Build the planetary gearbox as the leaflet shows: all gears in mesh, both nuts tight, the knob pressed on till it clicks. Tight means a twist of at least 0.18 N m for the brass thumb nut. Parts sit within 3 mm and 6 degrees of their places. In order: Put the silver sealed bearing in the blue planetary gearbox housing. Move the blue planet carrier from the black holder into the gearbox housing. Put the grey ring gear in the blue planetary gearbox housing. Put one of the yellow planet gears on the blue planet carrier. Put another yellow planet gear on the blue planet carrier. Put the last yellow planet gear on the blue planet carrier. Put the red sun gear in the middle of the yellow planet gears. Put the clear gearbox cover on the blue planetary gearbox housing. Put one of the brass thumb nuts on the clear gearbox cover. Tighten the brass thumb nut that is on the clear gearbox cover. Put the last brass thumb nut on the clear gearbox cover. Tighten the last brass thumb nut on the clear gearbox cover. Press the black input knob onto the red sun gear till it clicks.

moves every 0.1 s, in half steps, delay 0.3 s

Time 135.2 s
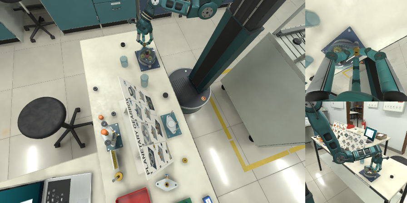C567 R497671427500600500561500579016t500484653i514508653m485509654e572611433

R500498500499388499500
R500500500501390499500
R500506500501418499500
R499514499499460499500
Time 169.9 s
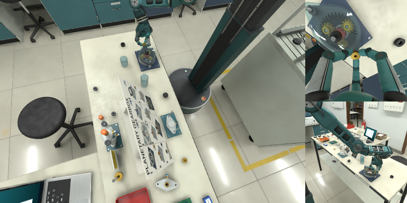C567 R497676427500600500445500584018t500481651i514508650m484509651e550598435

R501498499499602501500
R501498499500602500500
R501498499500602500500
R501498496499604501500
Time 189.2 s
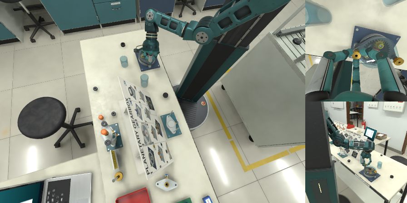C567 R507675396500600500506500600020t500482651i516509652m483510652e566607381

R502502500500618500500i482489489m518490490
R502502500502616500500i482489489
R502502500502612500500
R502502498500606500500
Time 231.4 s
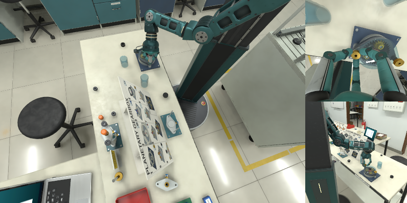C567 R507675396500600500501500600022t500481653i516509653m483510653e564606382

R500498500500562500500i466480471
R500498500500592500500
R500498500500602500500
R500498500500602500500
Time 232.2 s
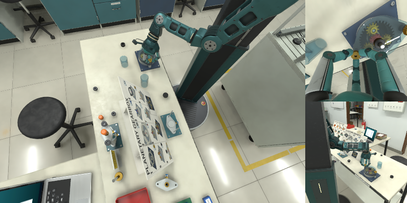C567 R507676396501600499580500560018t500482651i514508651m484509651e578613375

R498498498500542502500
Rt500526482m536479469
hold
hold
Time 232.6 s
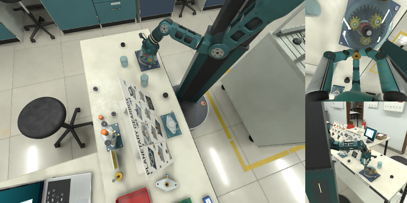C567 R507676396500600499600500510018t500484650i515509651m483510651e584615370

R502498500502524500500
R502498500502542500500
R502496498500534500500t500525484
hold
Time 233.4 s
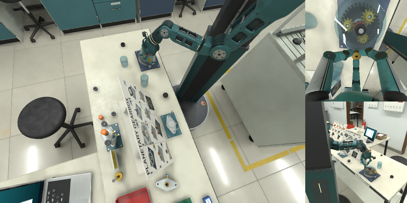C567 R507676396500600499600500490018t500484650i515509651m483510652e585616368

Rt500507497i489494495m511494495
Rt500499500i500500501m500500501
Rt500499500i501500500m499500500
R502500496500502500500t500498499i501501499m500500499
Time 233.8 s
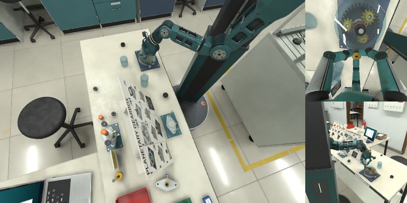C567 R507676396500600500600500490019t500484650i515509651m482510652e585616369

Rt500498500i501501499m499500499
Rt500496500i502501499m497502499
R500500500i502501499
Rt500499500m498501500
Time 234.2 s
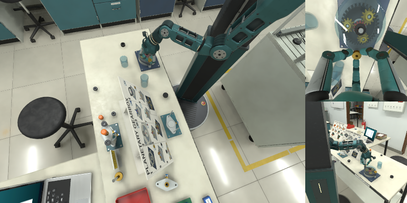C567 R507675396500600500599500489025t500481650i518510652m481511652e585616368

Rt500499500i502501500
Rt500498501i502501501m499500501
Rt500496501i503501501
R500500500500494500500t500496501
R502500500500462500500t500497501i502501501
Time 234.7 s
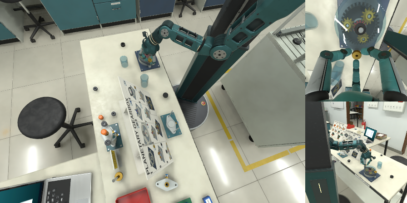C567 R507676396500600499599500489031t500478651i521512651m478513652e585616368

R502500500500428500500
R500500502500408500500
R498500502500404500500
R498500500500404500500
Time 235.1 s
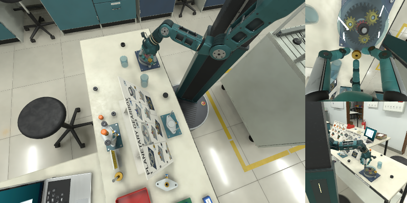C567 R507676396500600500599500515036t500474652i523513652m477513652e584615370

R500498500498412500500
R500498500498444500500
R500498502498478500500
R500500500500496500500
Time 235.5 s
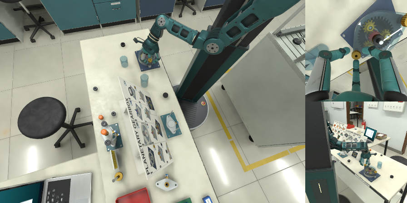C567 R507676396500600500568500573036t500473652i523513653m477513652e576612376

hold
Rt500502500i497498500m502499500
Rt500508500i493496500m507496500
Rt500507501i495497500m505497500
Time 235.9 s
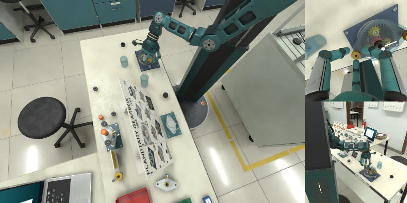C567 R507675396500600500560500580036t500473652i523513653m477513652e574612377

Rt500508497i489493495m512493495
Rt500518491i476486485m525486485
Rt500521488i473484481m529483480
R500498500500508500500m527484481
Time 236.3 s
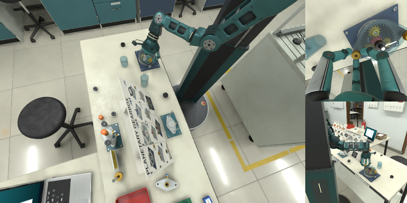C567 R507676396500600500561500579023t500481652i517510652m482510653e574612377

R500498500500546500500t500519489i475486483
R500498500500588500500
R502498500500612500500t500521487i472484479m530482477
R500498498500610502500t500525485i469482476m534480474
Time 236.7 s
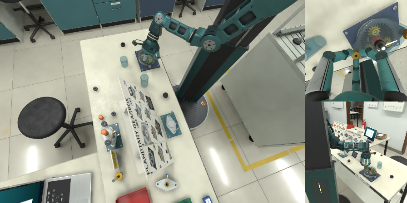C567 R507676396501600500570500571019t500483651i515509651m483510652e576612376

R500498498502572502500t500527482i466480471m536479469
R498498498t500527483
Ri467481472
R498498498500502500500
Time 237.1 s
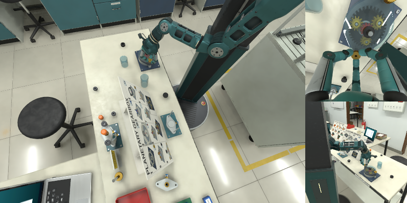C567 R507676396500600499599500511019t500483650i514508651m483510651e584615370

hold
hold
R500498498500522500500
R500498498500540500500
R500498498500532500500
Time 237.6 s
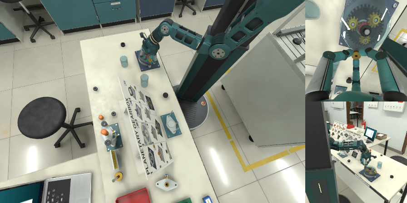C567 R507676396500600499600500509018t500483650i515508651m483510651e584615370

Rt500524485i465480471m537478469
R502500498500506500500
hold
hold
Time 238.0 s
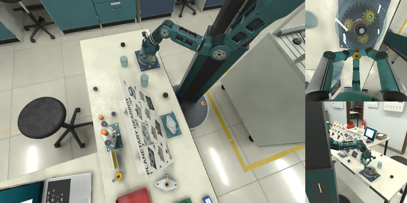C567 R507676396500600499600500491018t500484650i515509651m483510651e585616368

R502498498t500519489i472484480m530483479
Rt500507497i489494495m511493495
R502496498t500499500i500500501m500500501
Rt500499500i501500500m499500500
R502496498t500499499i501500499m499501499
R500496498t500499500i501500499m499501499
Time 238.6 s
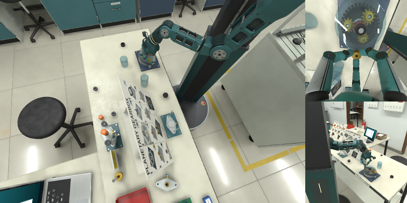C567 R507675396500600499599500490020t500483650i516509652m483510652e585616368

R500490500t500498499i501501499m497501499
R502482498t500498500i501501499m498501500
R506472490500498502500i502501499m498501500
R515466478502494506500t500497501i503502500
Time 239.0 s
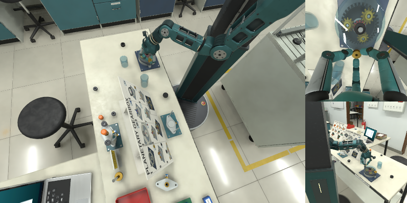C567 R507675396500600499599500489025t500481650i519511652m481511652e585616368

R530470455504488514500t500496502i503502502m498501501
R542480433503482522500t500496502
R551490418503478524500t500497501i501501501
R553496412503474524500
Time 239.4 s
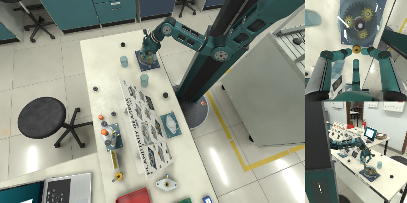C567 R509668393497600500600503492030t500478651i521512651m479512652e592617365

R553500412503470518500
R553502412502468512500
R551500412498466506500
R549502414498466504500
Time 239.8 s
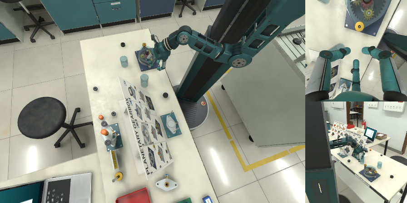C567 R519666376480598501598520509035t500474652i522513652m478513652e613616358

R547504418498466504500
R545506425500466504500
R536508437500470506500
R528512451502476506500
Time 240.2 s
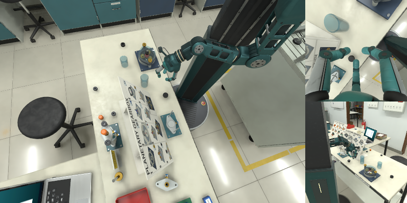C567 R529667358475597496592524532035t500474652i522513652m478513652e627613360

R519516469502486504500
R509514482500492502500
R504510492
hold
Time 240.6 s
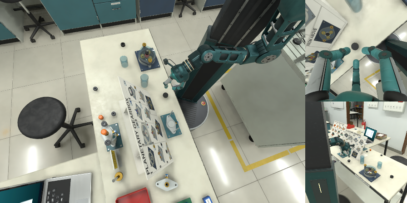C567 R536668346473596493583527549035t500474652i522513652m478513652e632611364

R500500500500500500500
hold
hold
R500500500
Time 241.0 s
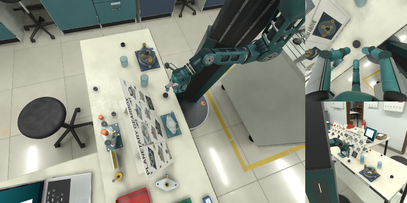C567 R537670344472596492581528551035t500474652i522513652m478513652e632611365

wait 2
R496508498500500496500t500494500i505503500m495503500
R490516498502500492500
R484524495504500486500
R482534495505500480500t500499500
R478542493507500474500
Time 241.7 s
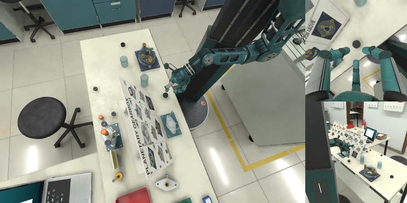C567 R536672344475596493582525551043t500470652i526515652m475515653e630612365

R478548493509500470500
R482550495507500474500
R488552498505500482500
R496542498
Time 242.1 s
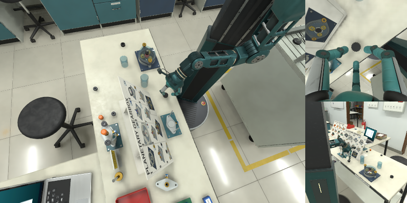C567 R533680343492600497585508552046t500469652i527516652m473516653e617616364

R500528498
R502514500500500500500
hold
hold
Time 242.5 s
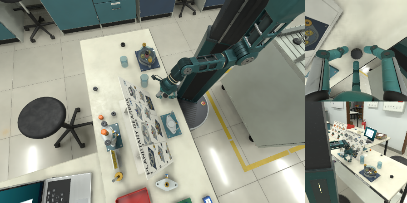C567 R531689342500600500585500552046t500469652i527516652m473516653e610617363

Rt500502500i498499500m503499500
Rt500508500i493496500m507496500
Rt500511500i490494500m510494500
Rt500503500i498499499m502499499
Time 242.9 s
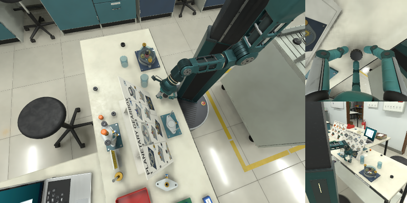C567 R531690343500600500585500552045t500469652i527516652m473515653e610617363

Rt500508497i488493495m512493495
Rt500519490i474485484m526485484
Rt500530482i463479472m537479472
Rt500530482i463479471m537479471
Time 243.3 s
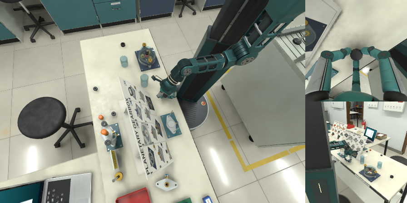C567 R531690343500600500585500552031t500477652i521512652m480512652e610617363

R500498500
R500490500
R498478504
R491470522500508504500
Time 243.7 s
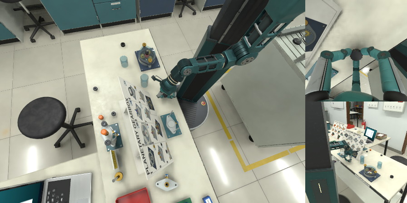C567 R531690343500600500585500552026t500479651i519511651m482510651e610617363

R483464543498518510500
R480464563497526516500
R483466577497530520500
R491468584499532522500
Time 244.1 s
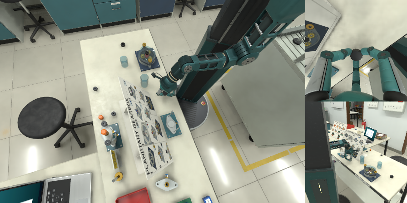C567 R529684347497600499588503547026t500479651i519511651m482510651e612617363

R499466584501534522500
R507466586503534520500
R509464590503534518500
R497466596504534510500
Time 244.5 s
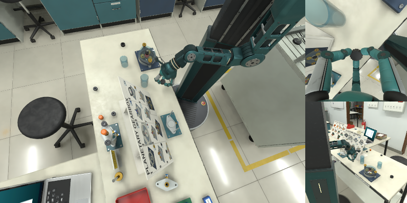C567 R527677363482598500595518526026t500479651i519511651m482510651e619615359

R479468599502534502500
R453474600500528492500
R435478596497522482500
R421482591493518474500
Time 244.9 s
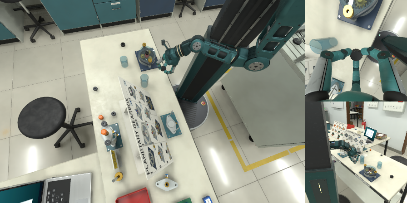C567 R526670383474596506597525502026t500478651i519511651m482510651e618615354

R419484585489516472500
R430484572491512478500
R442486558493508484500
R461490539496504490500
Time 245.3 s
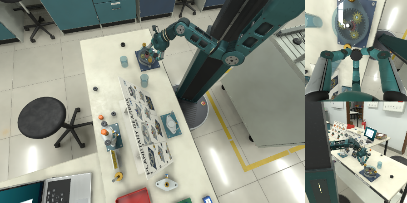C567 R512666402491600503599509488026t500478651i519511651m482510651e592617366

R475492523498502494500
R490498510
hold
R500500500
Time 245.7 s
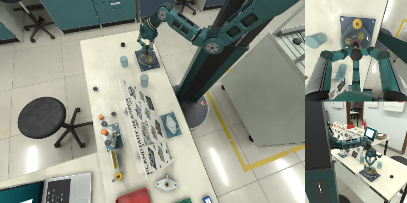C567 R503664411500600499599500484026t500478651i519511651m482510651e577613376

hold
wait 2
R502506500
R502512500
R502514500t500529483i464478471
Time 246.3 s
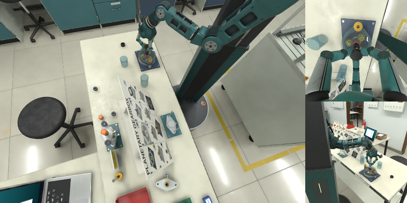C567 R502664412500600500599500484026t500478651i519511651m482510651e576612376

R500514500i464478471
R500514500i464478471
R500516498i464478471
R500514500i464478471
